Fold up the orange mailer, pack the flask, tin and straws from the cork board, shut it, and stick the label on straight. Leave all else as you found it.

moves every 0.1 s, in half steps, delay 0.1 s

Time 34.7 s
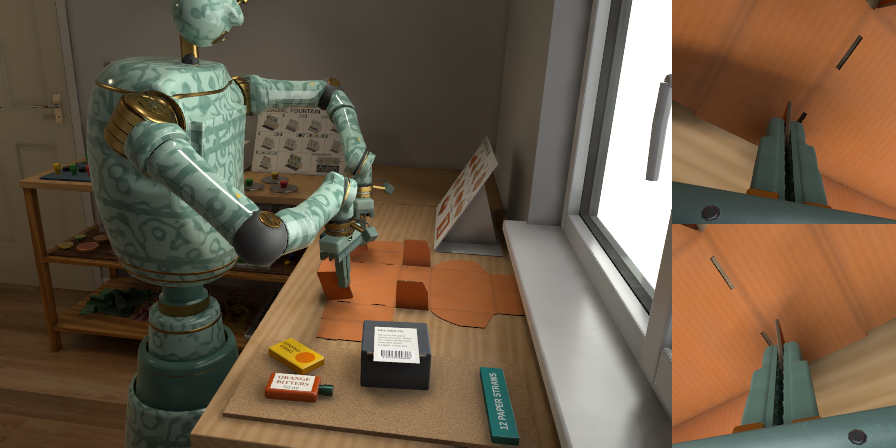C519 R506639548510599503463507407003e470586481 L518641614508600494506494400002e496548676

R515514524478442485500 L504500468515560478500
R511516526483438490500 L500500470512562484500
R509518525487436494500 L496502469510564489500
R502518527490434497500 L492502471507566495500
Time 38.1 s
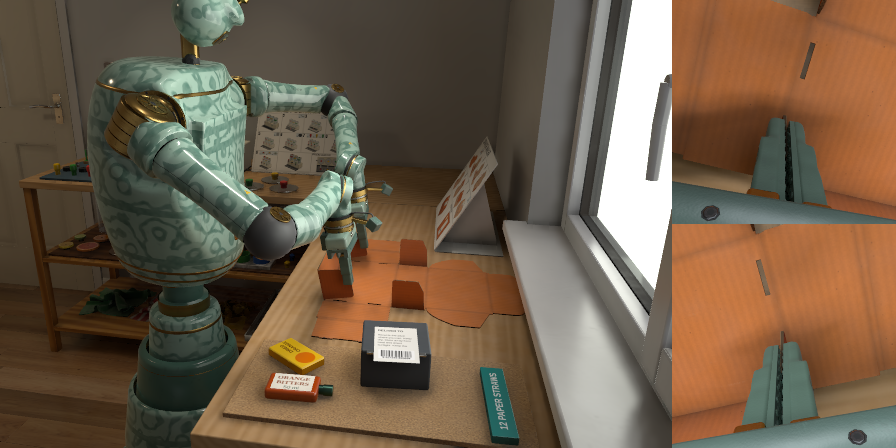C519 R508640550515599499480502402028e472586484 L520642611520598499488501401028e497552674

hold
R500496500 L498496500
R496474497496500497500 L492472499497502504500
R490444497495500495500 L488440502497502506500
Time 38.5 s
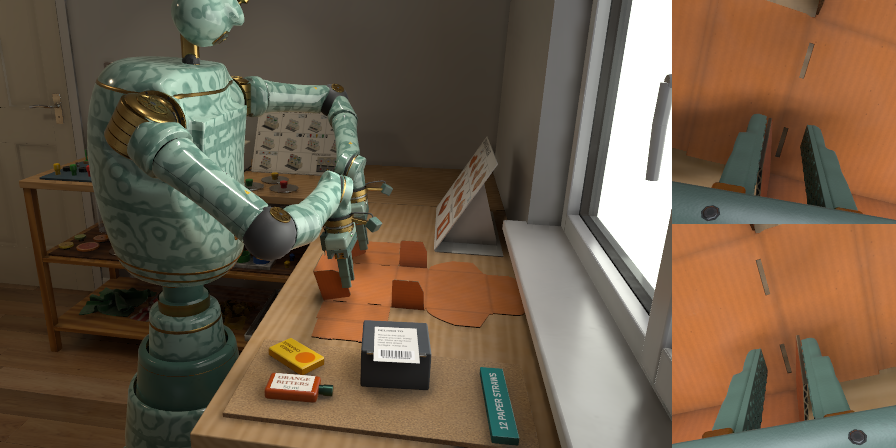C519 R508640550515599499479502402028e473585484 L520641611519598498487501401028e497551675

R490434482498498502500 L493430519499500506500
R493440463501498508500 L503438537501502508500
R499468435502498514500 L520468561502504512500
R507496410501496518500 L533498581503504519500
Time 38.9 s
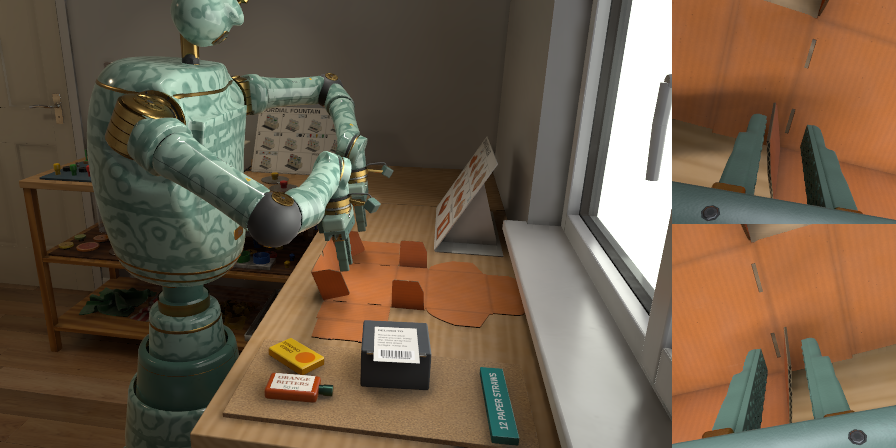C519 R506627544513599498481500402028e473576476 L520627617513599497486499401028e491544683

R508516400501496518500e456504437 L538516590503502519500
R506524402502498514500 L538524590502502514500
R501536407501500510500 L531534585501502508500
R500544413 L527544583501502504500
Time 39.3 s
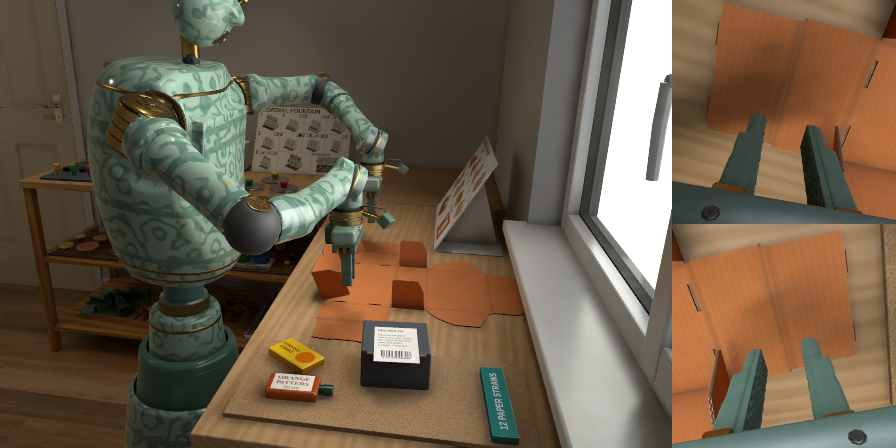C519 R507632521501600500483500401028e463578464 L529633638501600499484499401028e485547689

R497550417500500502500 L525550580
R497552419 L524550576e489516509
R497536447 L513534550
R499512480
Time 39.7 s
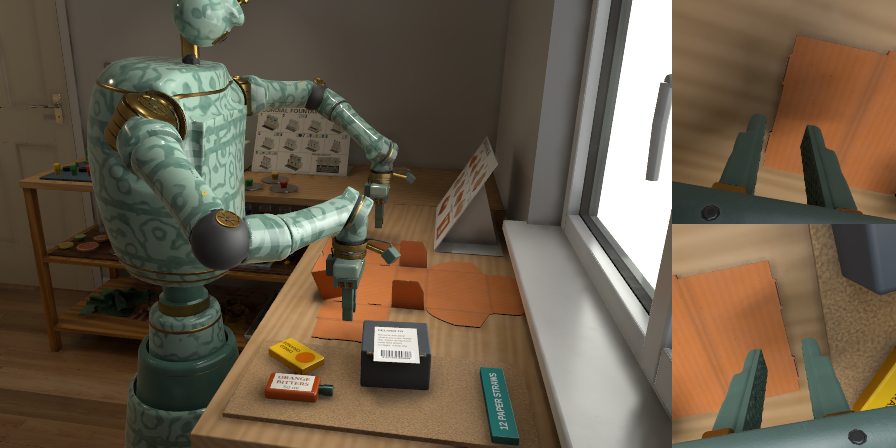C519 R507642505500600500483500401028e453581457 L533643654499600499483499401028e483550691

L500500502
hold
hold
hold
hold
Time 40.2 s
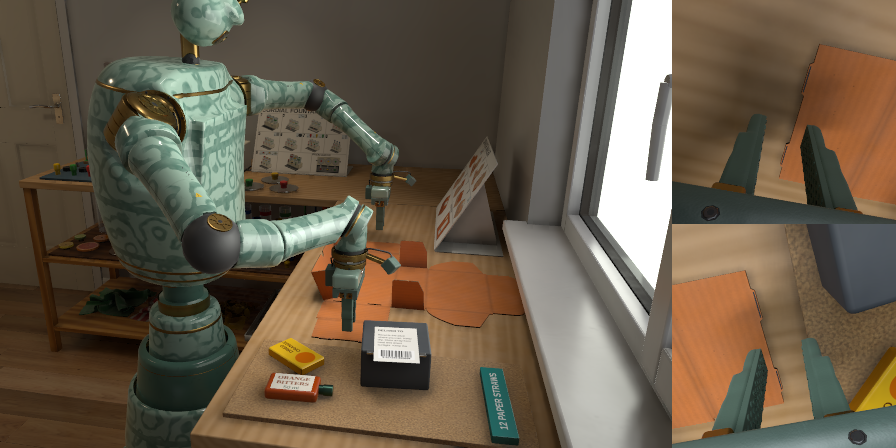C519 R507642505500600500483500401028e453580457 L533643654500600500483500401028e483550691

R498498502 L498500500
hold
hold
R500500500500500500472 L498500500500500500472
hold
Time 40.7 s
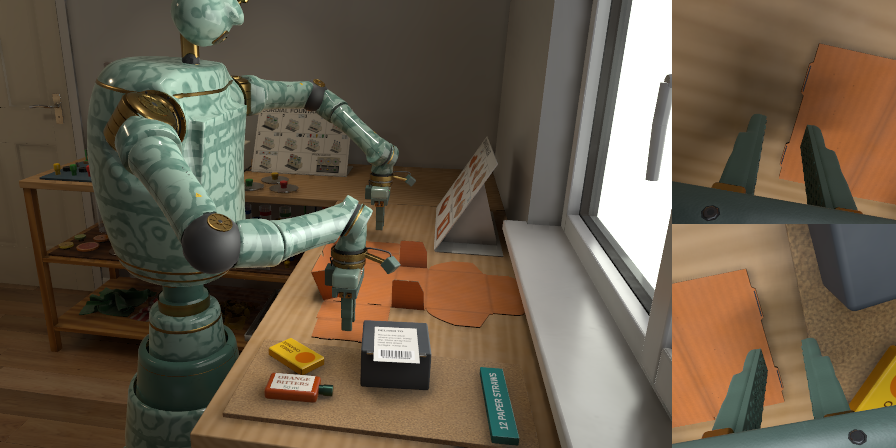C519 R507642505500600500483500401028e453580457 L533643654500600500483500401020e483551691

L500498500
hold
R498500500 L500500500
R494522499 L496522499
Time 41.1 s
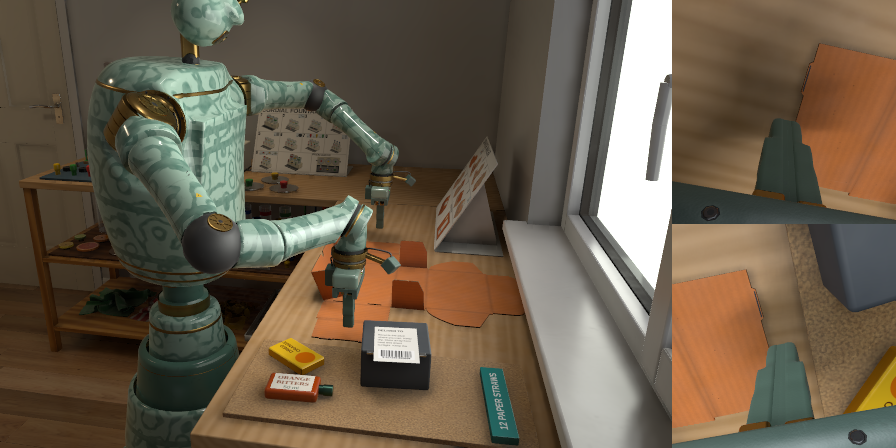C519 R507642505500600500483500401000e453581457 L533643654500600500483500401000e483551691

R488550498 L494548501
R488550498 L495550503
R494532499 L498532502
R498522500 L498520500500500498500
